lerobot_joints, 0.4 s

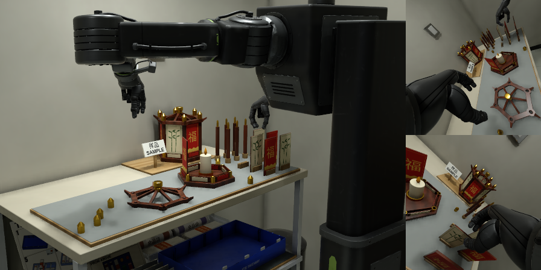R joints 91 62 -117 119 40 -48 71, 494 -225 179, 0 0 -100, 99 16 0, 22, tips 13 22 104, 19 56 105, 5 57 105, -8 34 55, -18 33 50. L joints 101 82 -106 122 90 -48 -2, 450 275 285, 0 -1 -100, -76 65 0, 54, tips 12 -6 105, 20 -72 105, 5 -73 105, -8 -34 55, -18 -33 50. Torso joints 823. Base. Camera -704 883 507, 79 -57 -22, -58 -81 0
{"right_j1.pos": 91.5, "right_j2.pos": 61.7, "right_j3.pos": -117.0, "right_j4.pos": 118.7, "right_j5.pos": 39.6, "right_j6.pos": -48.4, "right_j7.pos": 71.3, "right_grip.pos": 27, "right_thumb_x.pos": 12.8, "right_thumb_y.pos": 22.5, "right_thumb_z.pos": 103.9, "right_index_x.pos": 19.4, "right_index_y.pos": 56.4, "right_index_z.pos": 104.8, "right_middle_x.pos": 5.0, "right_middle_y.pos": 56.9, "right_middle_z.pos": 105.0, "right_ring_x.pos": -8.3, "right_ring_y.pos": 33.8, "right_ring_z.pos": 55.3, "right_little_x.pos": -18.2, "right_little_y.pos": 32.8, "right_little_z.pos": 50.0, "left_j1.pos": 100.7, "left_j2.pos": 82.1, "left_j3.pos": -105.7, "left_j4.pos": 121.7, "left_j5.pos": 89.8, "left_j6.pos": -47.7, "left_j7.pos": -1.8, "left_grip.pos": 68, "left_thumb_x.pos": 12.4, "left_thumb_y.pos": -5.6, "left_thumb_z.pos": 104.6, "left_index_x.pos": 20.1, "left_index_y.pos": -72.4, "left_index_z.pos": 105.1, "left_middle_x.pos": 5.1, "left_middle_y.pos": -72.8, "left_middle_z.pos": 105.2, "left_ring_x.pos": -8.2, "left_ring_y.pos": -34.0, "left_ring_z.pos": 55.5, "left_little_x.pos": -18.0, "left_little_y.pos": -32.6, "left_little_z.pos": 50.2, "t1.pos": 823.2, "forward.pos": 0.0, "left.pos": 0.0, "turn_left.pos": 0.0}

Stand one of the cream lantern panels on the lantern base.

{"right_j1.pos": 87.1, "right_j2.pos": 58.5, "right_j3.pos": -116.8, "right_j4.pos": 114.2, "right_j5.pos": 35.7, "right_j6.pos": -46.0, "right_j7.pos": 73.9, "right_grip.pos": 27, "right_thumb_x.pos": 12.9, "right_thumb_y.pos": 22.4, "right_thumb_z.pos": 103.8, "right_index_x.pos": 19.4, "right_index_y.pos": 56.4, "right_index_z.pos": 104.8, "right_middle_x.pos": 4.8, "right_middle_y.pos": 56.9, "right_middle_z.pos": 105.0, "right_ring_x.pos": -8.3, "right_ring_y.pos": 34.0, "right_ring_z.pos": 56.1, "right_little_x.pos": -18.0, "right_little_y.pos": 32.1, "right_little_z.pos": 49.8, "left_j1.pos": 100.7, "left_j2.pos": 82.1, "left_j3.pos": -105.7, "left_j4.pos": 121.7, "left_j5.pos": 89.8, "left_j6.pos": -47.7, "left_j7.pos": -1.8, "left_grip.pos": 68, "left_thumb_x.pos": 12.8, "left_thumb_y.pos": -5.0, "left_thumb_z.pos": 104.7, "left_index_x.pos": 20.2, "left_index_y.pos": -72.8, "left_index_z.pos": 105.0, "left_middle_x.pos": 5.3, "left_middle_y.pos": -73.6, "left_middle_z.pos": 105.3, "left_ring_x.pos": -8.3, "left_ring_y.pos": -34.1, "left_ring_z.pos": 54.8, "left_little_x.pos": -17.8, "left_little_y.pos": -32.7, "left_little_z.pos": 50.8, "t1.pos": 823.3, "forward.pos": 0.1, "left.pos": 0.0, "turn_left.pos": 0.0}
